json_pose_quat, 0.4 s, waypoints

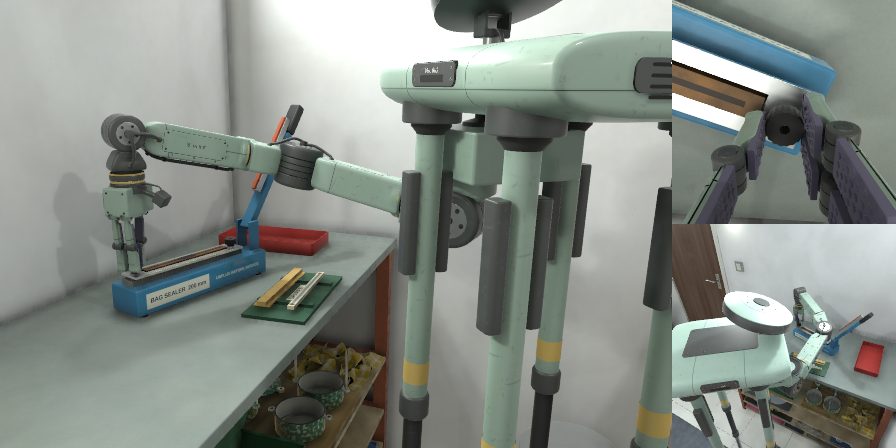R 409 603 106, 0 0 -100, -83 55 0, 24. Base. Camera -693 552 436, 92 -30 -24, -31 -95 1
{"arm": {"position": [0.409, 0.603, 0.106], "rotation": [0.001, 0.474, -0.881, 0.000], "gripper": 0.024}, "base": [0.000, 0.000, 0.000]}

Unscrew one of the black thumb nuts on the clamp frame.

{"arm": {"rotation": [-0.001, 0.186, -0.982, -0.002], "gripper": 0.036}}
